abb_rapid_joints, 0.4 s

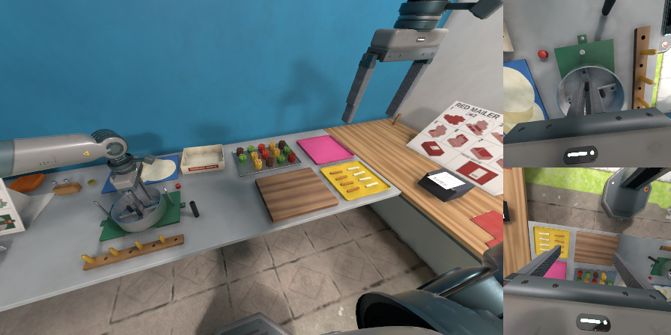R joints -6 129 23 108 -49 90 -152, 442 -427 419, 0 0 -100, 0 100 0, 128. L joints 101 40 -113 98 -84 72 -35, 630 250 75, 0 0 -100, -100 -1 0, 11. Torso joints 704. Base. Camera 135 -24 599, 72 -21 -67, -28 -96 0
T_ROB_R: MoveAbsJ [-5.9,129.1,22.8,108.0,-48.7,89.9,-151.8], vmax, fine, tool0;
T_ROB_R: g_MoveTo 128.0;
T_ROB_L: MoveAbsJ [100.6,40.5,-113.4,97.6,-84.1,72.4,-35.0], vmax, fine, tool0;
T_ROB_L: g_MoveTo 11.4;
Set_torso [703.7];
Set_base [0.0,0.0,0.0];

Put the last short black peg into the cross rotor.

T_ROB_L: MoveAbsJ [99.8,40.3,-113.6,97.4,-84.7,71.8,-34.9], vmax, fine, tool0;
T_ROB_L: g_MoveTo 0.0;
Set_base [0.0,0.1,0.0];
